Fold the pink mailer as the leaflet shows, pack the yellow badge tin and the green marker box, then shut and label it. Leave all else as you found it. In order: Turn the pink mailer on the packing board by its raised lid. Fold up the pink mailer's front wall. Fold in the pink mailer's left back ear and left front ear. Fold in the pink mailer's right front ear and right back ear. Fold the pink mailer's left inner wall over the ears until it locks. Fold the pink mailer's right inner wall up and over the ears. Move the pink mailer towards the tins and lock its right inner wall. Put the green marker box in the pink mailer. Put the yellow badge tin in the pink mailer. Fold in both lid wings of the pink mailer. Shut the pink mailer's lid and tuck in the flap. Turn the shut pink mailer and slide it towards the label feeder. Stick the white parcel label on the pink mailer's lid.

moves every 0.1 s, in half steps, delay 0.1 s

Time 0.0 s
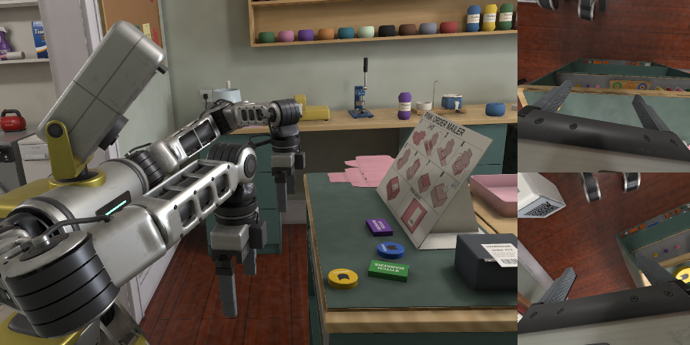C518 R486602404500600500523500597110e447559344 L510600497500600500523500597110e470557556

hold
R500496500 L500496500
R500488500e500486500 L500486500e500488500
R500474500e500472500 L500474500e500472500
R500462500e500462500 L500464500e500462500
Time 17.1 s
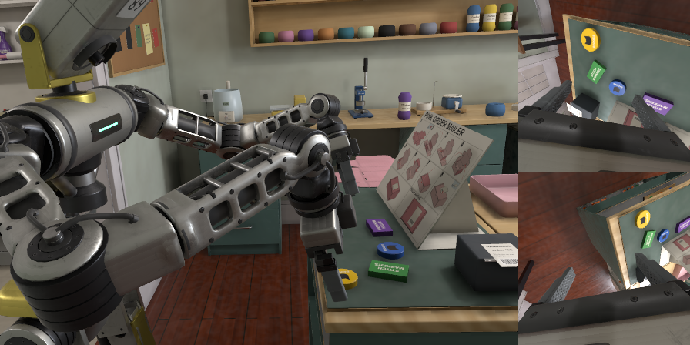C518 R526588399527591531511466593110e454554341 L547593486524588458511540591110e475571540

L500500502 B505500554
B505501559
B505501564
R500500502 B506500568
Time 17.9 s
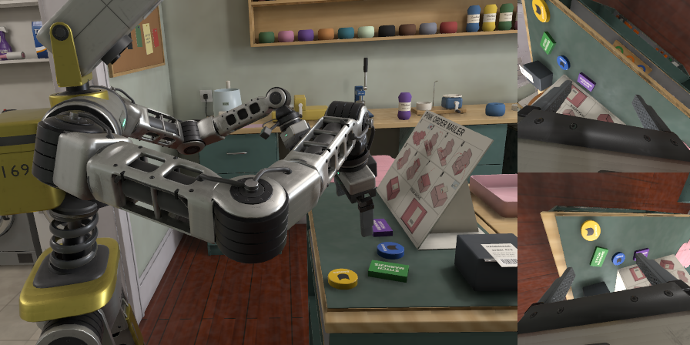C518 R541588451513591538475466590110e496554371 L528593540538588470475541588110e440571563

B507501581
B507500583
B507500583
B507501583
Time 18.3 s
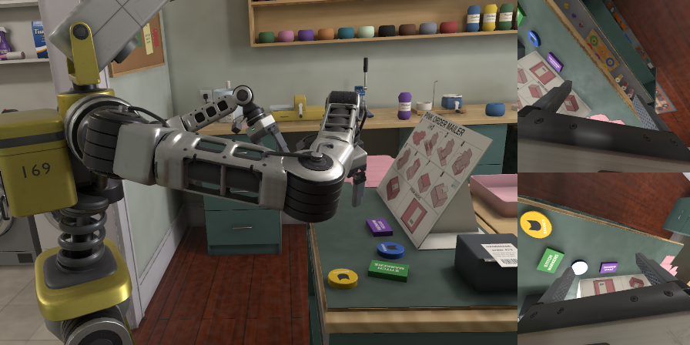C518 R540588487503591540453466581110e516554398 L505593570544588481454541579110e414571570

B507501583
B507500582
B507500580
B507501578
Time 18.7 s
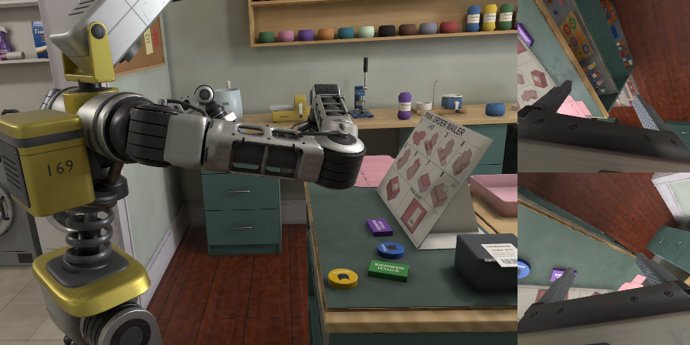C518 R529588522493591540434466567110e529554429 L474593593548588493436541565110e386571570

B506501576
B506500574
B506500570
B506500566
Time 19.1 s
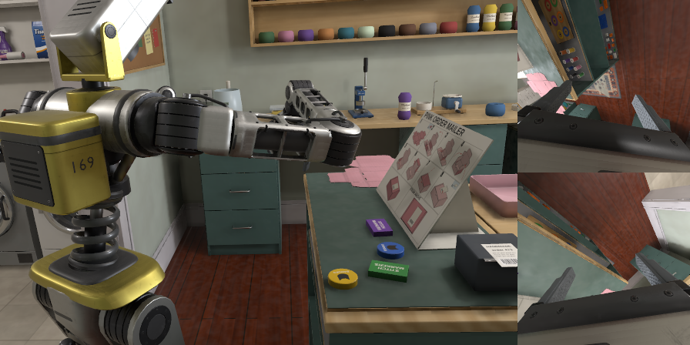C518 R512588551484591537420466549110e534554461 L442593607548587504422541548110e362571564

B505501562
B505501557
B504500552
L502500499 B504500547
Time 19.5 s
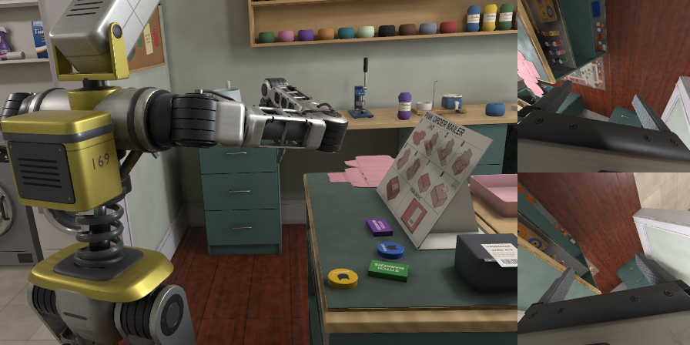C518 R493588571477591533412466533110e532554487 L413593612547587513414541532110e343571555

B504500542
B503500536
R502500499 B502500529
L502500500 B502500523
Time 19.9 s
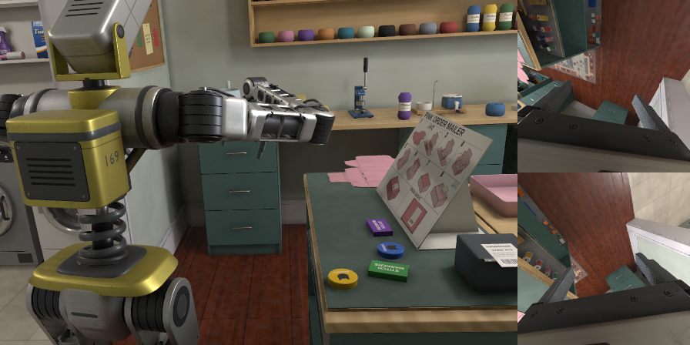C518 R478588582473591530408466521110e528554504 L394593613544588519411541520110e332571547

R502500498 B502500517
R502500500498500500500 L504500501500502500500 B501500510
R502500500
B503500501
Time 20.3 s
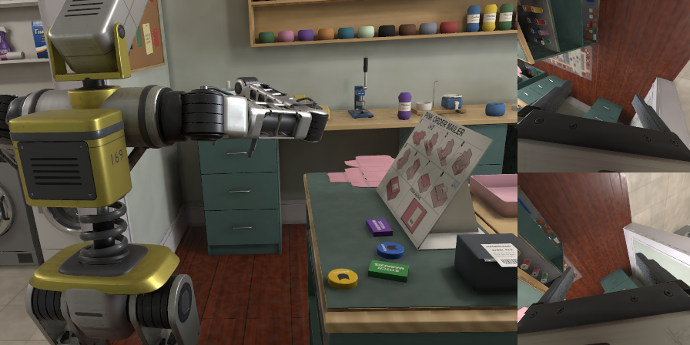C518 R472588586471592528407466516110e525554511 L386593612543587522410541516110e327571543

B509500500
B516500500
B523500500
B529500501
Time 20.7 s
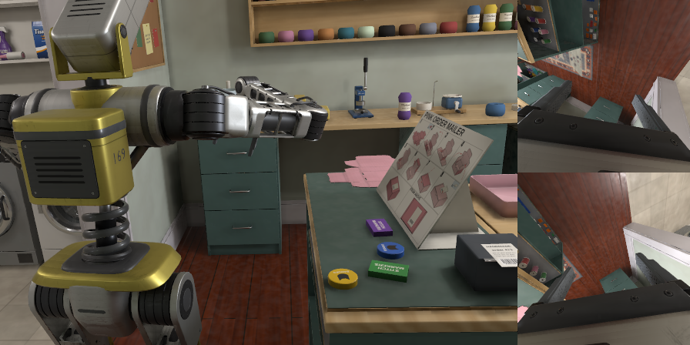C518 R472588589471592528407466516110e526554514 L387593615543587522410541516110e328571546

B535500501
B541500500
B546500500
B551500501
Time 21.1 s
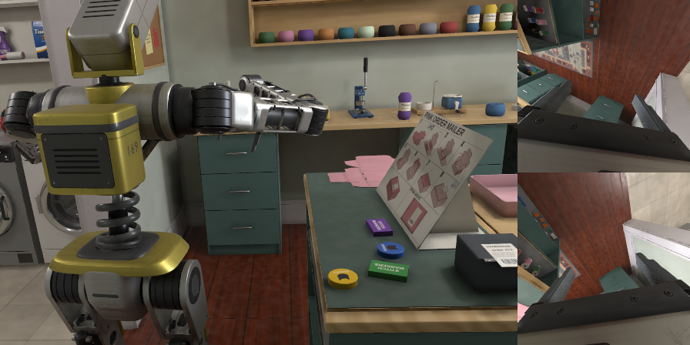C518 R475588604471592528407466516110e528554530 L389593630543587522410541516110e331571561

B555500501
B559500501
B563500501
B566500501
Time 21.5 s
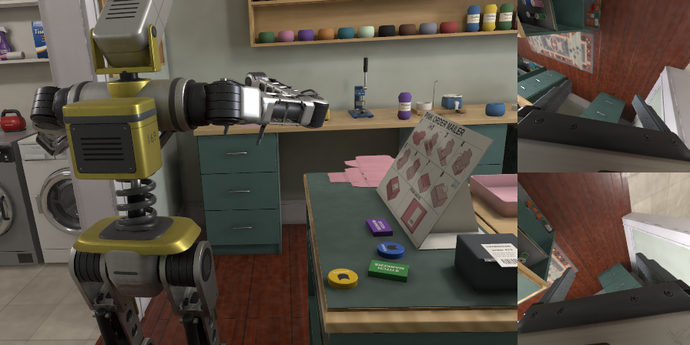C518 R479588628471592528407466516110e532554554 L393593654543588522410541516110e335571585

B568500500
B569500500
B571500501
B571500501
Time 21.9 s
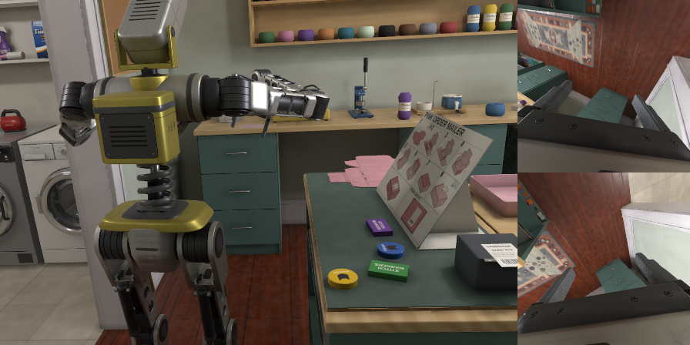C518 R484588658471592528407466516110e537554583 L398593684543588522410541516110e339571614

B571500501
B571500501
B570500501
B567500501
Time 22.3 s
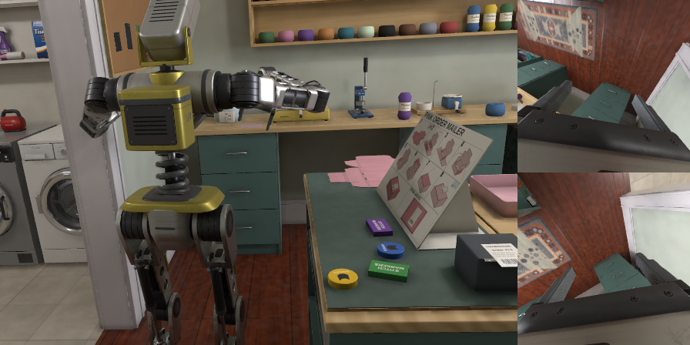C518 R488588689471592528407466515110e542554615 L403593715543588522410541515110e344571645

B564500501
B561500501
B558500500
B554500500
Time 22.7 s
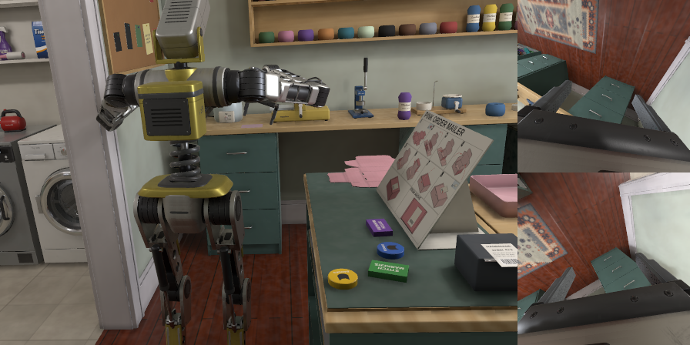C518 R493588718471592527407466515110e547554644 L407593744543588522410541515110e349571674

B550500501
B545501501
B539500500
B533500500
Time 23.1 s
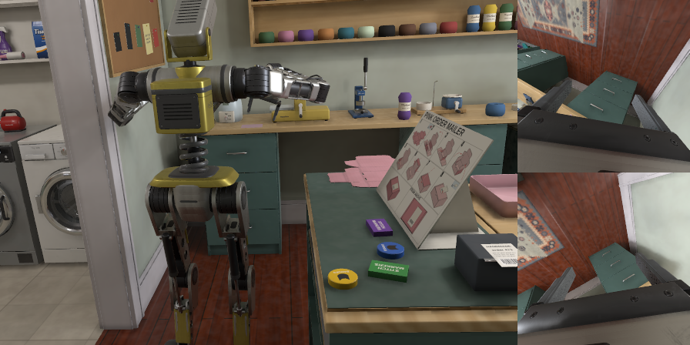C518 R496588741471592527407466515110e550554667 L410593766543588522410541515110e352571696

L500498498 B527500501
B521500501
B514500500
B507500500
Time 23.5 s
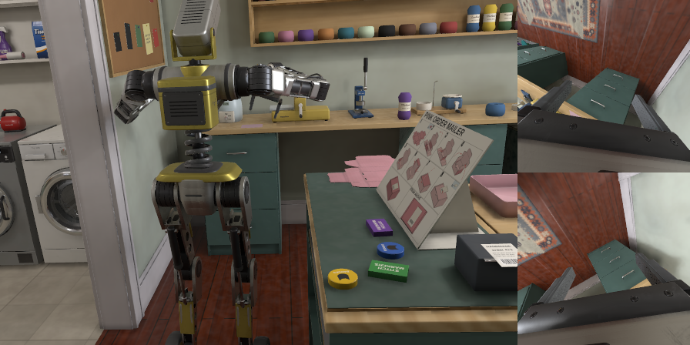C518 R498588753471592527407466515110e552554679 L412593778543588522410541515110e354571708

B502500499
B500500494
B500500487
B500500480
